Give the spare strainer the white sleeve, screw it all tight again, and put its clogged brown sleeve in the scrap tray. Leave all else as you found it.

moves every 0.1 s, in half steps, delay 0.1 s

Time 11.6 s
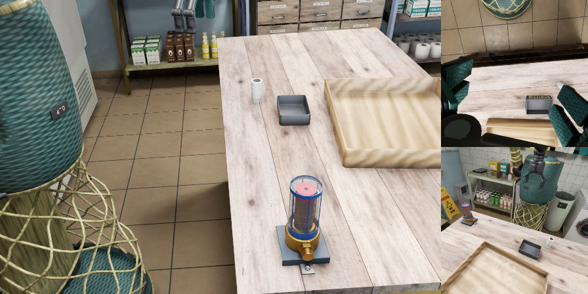C535 R480577500500600500533500594112e411476412

hold
B500500506
B500500520
R500500502 B500500537
R500500506 B500500551
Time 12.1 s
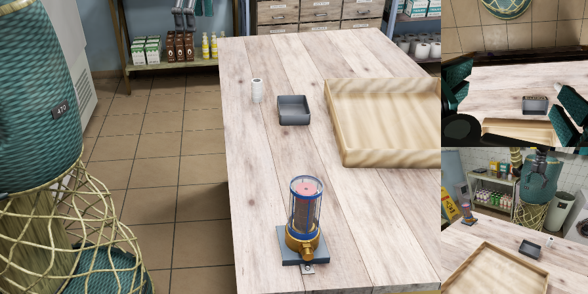C535 R479577505500600500529500596112e413476413

B500500559
B500500560
B500500554
B500500541
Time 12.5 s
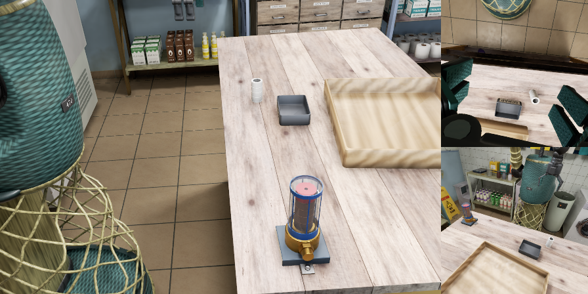C535 R474577528500600500512500599112e424476425

B500500523
R500500498
R501500494
R501500496
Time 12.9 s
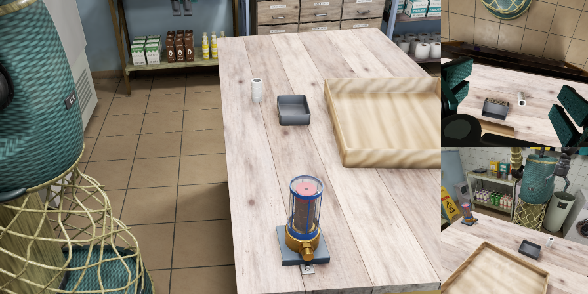C535 R471577535500600500506500600112e428476432

hold
hold
R513504472500518500500
R528506438500536500497
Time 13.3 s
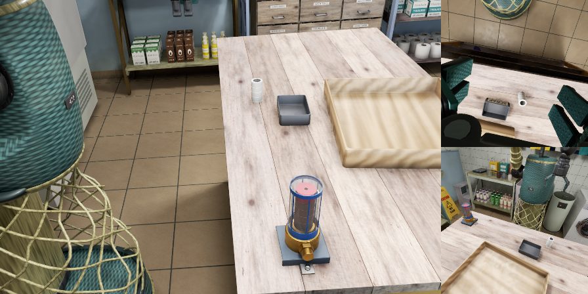C535 R471577535500600500508500600112e428476432

R538508414500548502500e477486459
R546510405500556500500e475488457
R549514401500560500500e472486462
R547514401498560500496e471486468
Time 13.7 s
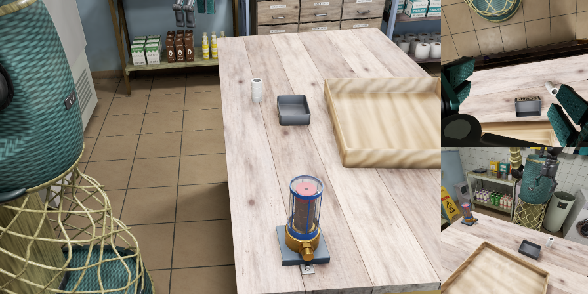C535 R481580516500600501545500589109e423473424

R545512400498558500500
R545514400498558500500
R549514401498558500500e477490483
R547514401498560500497e483494485
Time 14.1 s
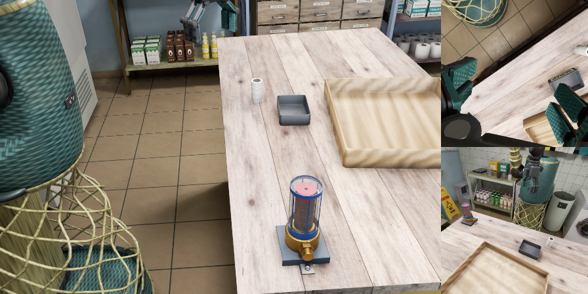C535 R492583491499600501582500557105e417470416

R547516401498560500500e486494489
R547516401498558500500e489496494
R546516403498558500500e494498499
R546518403498558500496e498498502
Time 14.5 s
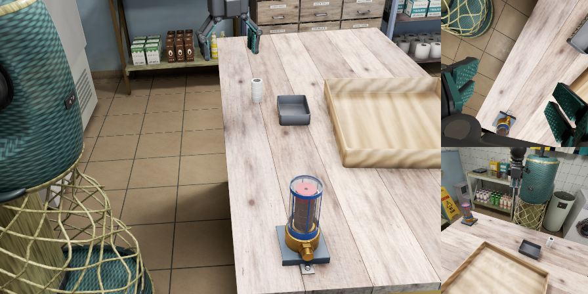C535 R501586472499600501598501520102e415470414

R546520403498558498500e503500505
R546520403498558498500e509504506
R547522401496560499500e515506507
R548522403498560500497
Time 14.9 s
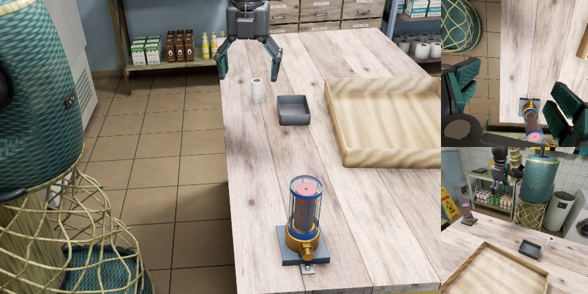C535 R511590450500600501597501475098e416470413

R548524403498558500500
R546526403498558500500e529516507
R546528405498558500500e536518505
R546530405498558500496e540520505
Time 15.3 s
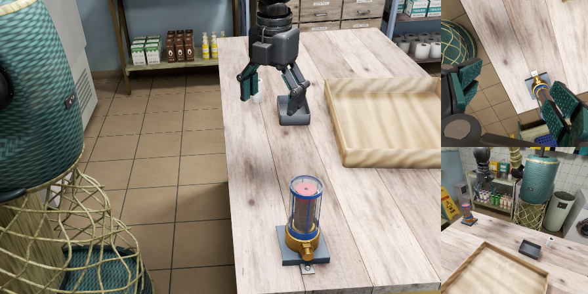C535 R522596429499600501576501435095e421473413

R546534407496558499500e544524504
R545538409496558499500
R543542408498560500500e553534522
R543546412498558498497e562538550
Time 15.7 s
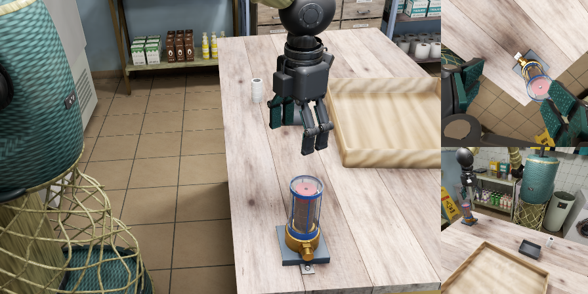C535 R531604408499600501541501409091e431478413

R535544431498550498500e561540566
R527536452498540500500e553538565
R515522474498524500500e533524543
hold
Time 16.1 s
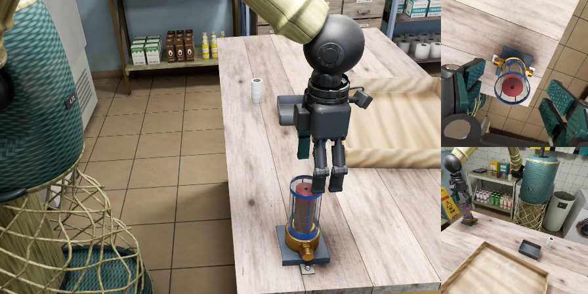C535 R538612394499600501506501400088e444487424

hold
hold
hold
hold
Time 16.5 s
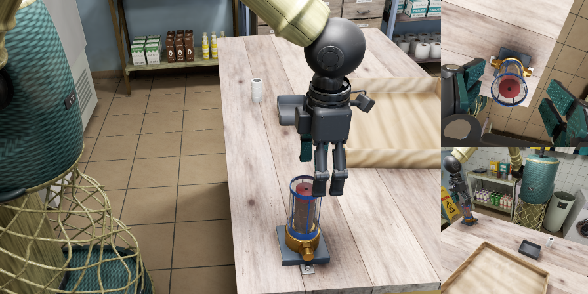C535 R539613393500600500505500400088e445488426

R500500502
hold
hold
hold
R484510501500500500497e499498518
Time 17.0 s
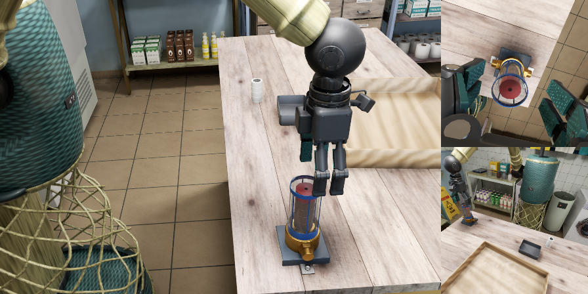C535 R539613394500600500505500400088e445488426

R467522502e498498532
R471534503e502504521
R484542501498500500491
R494544499500500500500
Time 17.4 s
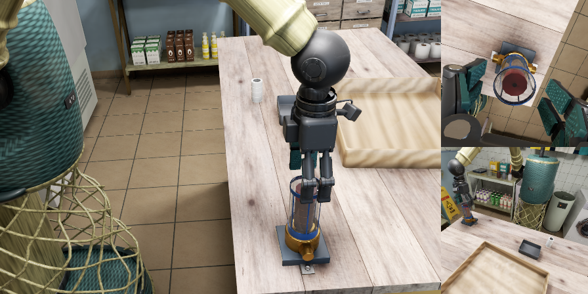C535 R533620394500600500505500400075e446489431

R498536500500500500468
R500518500
R500504502500498500500
hold
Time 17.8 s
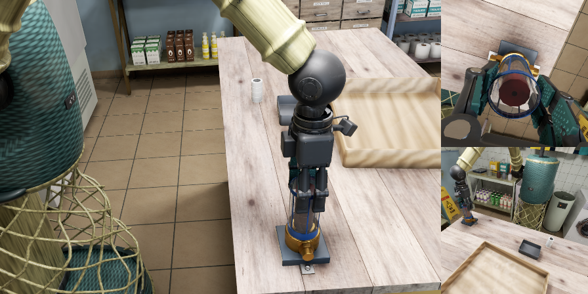C535 R533624394500600500505500400056e448491430

hold
R500500500500452500500
R500500500500406500500e484488422
R500500500502388500500
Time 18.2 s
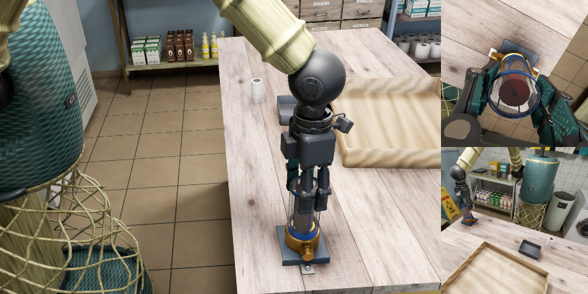C535 R533624394500600500528500404056e447490427

R500500500502388500500
R500500500502388500500e481500405
R500502500502390500500
R500502498502390500500e483512403
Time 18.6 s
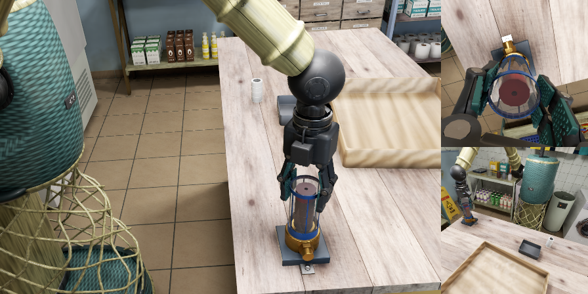C535 R533624394500600499591500458056e443488409

R500502498502390502500
R500502498502390502500
R500502498504390503500e487530404
R500502498502390502500e488536402
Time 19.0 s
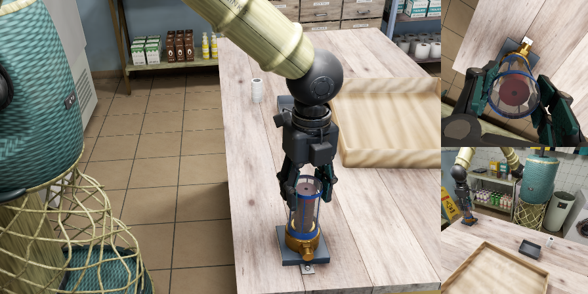C535 R533624394501600499592499539056e440491390

R500502498501390504500
R502502498501390504500
R502502498501390504500e494546422
R502504498499390504500
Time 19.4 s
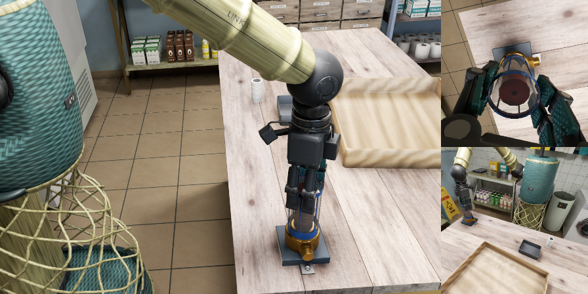C535 R533624394501600500533499594056e436498372

R502504498500390502500e498548435
R502504500500390502500
R502504500500390502500e498550445
R502504500500390502500
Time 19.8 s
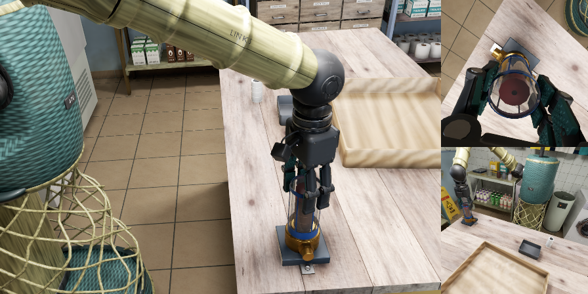C535 R533624394501600500452500588056e435507357

R500504500500390502500e500548453
R500504500500390502500
R500504500500390500500e499544461
R500504502500392500500
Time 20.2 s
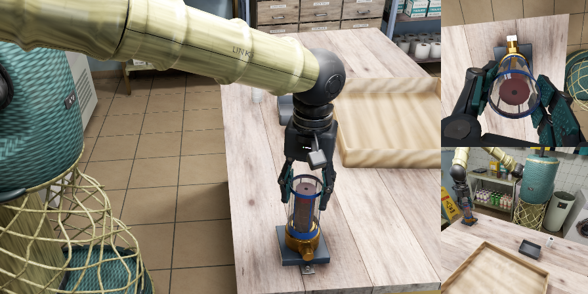C535 R533623394500600500403500524056e434517347

R500504502500394502500e500542469
R500504502502394502500
R500504502502394502500
R500504500502394502500e502536478
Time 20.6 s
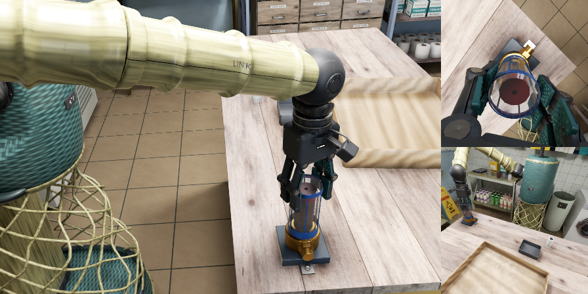C535 R533623394501600500416500446056e434526340

R500504500502394502500
R498504500502396502500e502534480
R498504500500396502514
R498506500500422502500
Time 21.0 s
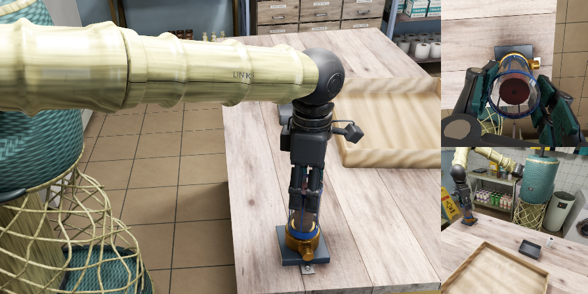C535 R533623394501600500479500402056e433532335

R498506500500464502500
R499500504500490502500
hold
hold
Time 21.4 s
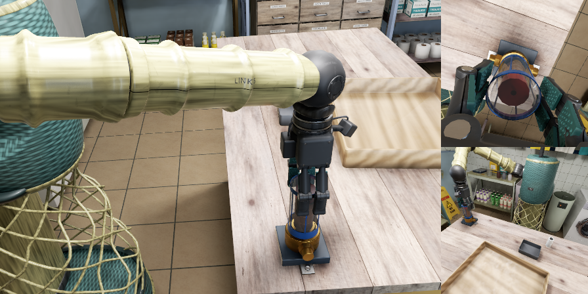C535 R533624394500600500506500400070e433535334

R500500500
hold
hold
hold
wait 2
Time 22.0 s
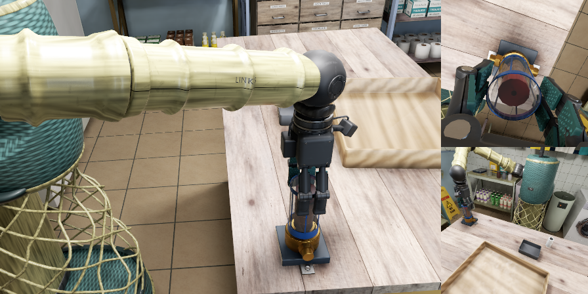C535 R533624394500600500506500400070e434535334

hold
R498498502
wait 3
R500498500500544500500e500496502
R502496500500588500500
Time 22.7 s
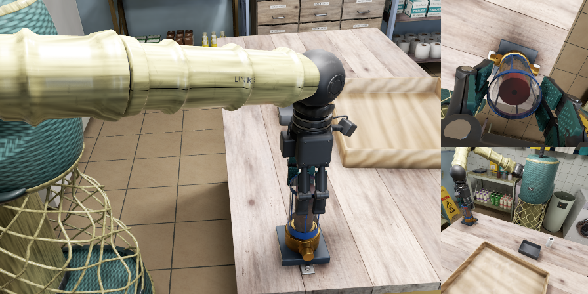C535 R533624394500600500506500400070e434535334

R502496502500604500500
R499496504498606500500e501470518
R500496502498606500500
R500500500498604500500
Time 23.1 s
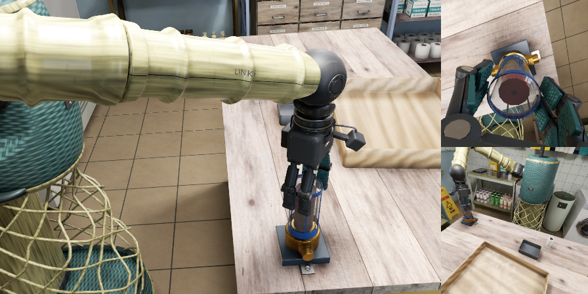C535 R533623394500600500430500428070e434528338

R500500500500604500500e500468522
R500498502500606500500
R500498500498606500500e501466527
R500498502498608500500
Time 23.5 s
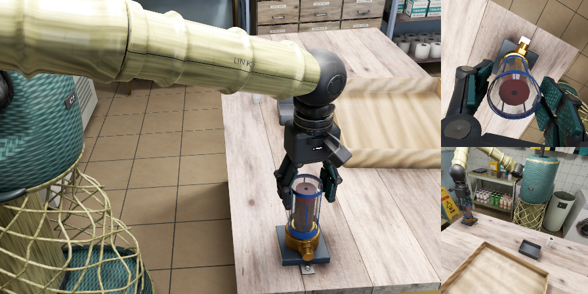C535 R533623394500600500401500490070e434522343

R500500502498610500500
R500498502498610500500e503458539
R500498502500610500500
R498500500500610500500
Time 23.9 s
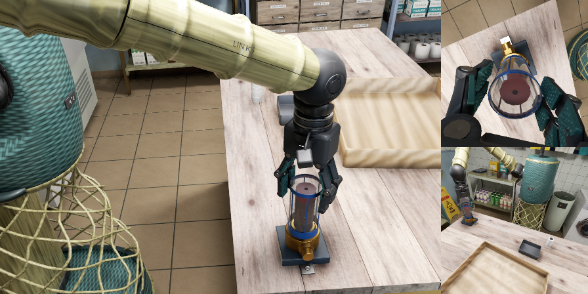C535 R533623394500600500425500566070e434513351

R500498500498610500500e504456554
R500498502498610500500
R500498502500610500500
R500498500500610500500e508460567
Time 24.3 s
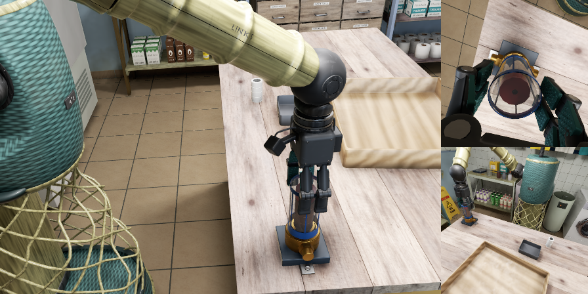C535 R533623394500600500499500600070e436504362

R500498500498610500500
R500498502498610500500e511464575
R499500504498610500500
R500500502500610500500
